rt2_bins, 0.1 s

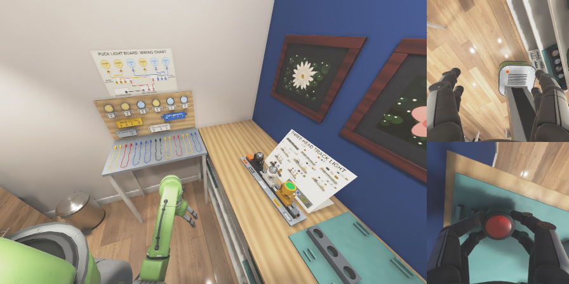R 239 -753 40, 1 0 -100, -76 65 -1, 39, tips 19 -26 146, 18 29 146, -18 28 146, -18 -26 146. L 391 243 78, 0 0 -100, 0 -100 0, 126, tips 18 74 147, 18 -74 147, -18 -74 147, -18 74 147. Base. Camera 116 16 795, 77 17 -62, 22 -98 0

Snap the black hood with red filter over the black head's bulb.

0 129 129 135 128 128 128 207 128 128 128 128 128 128 128 128 128 128 128 128 128 128 128 128 128 128 0 128 128 128 128 128 128 128 128 128 128 128 128 128 128 128
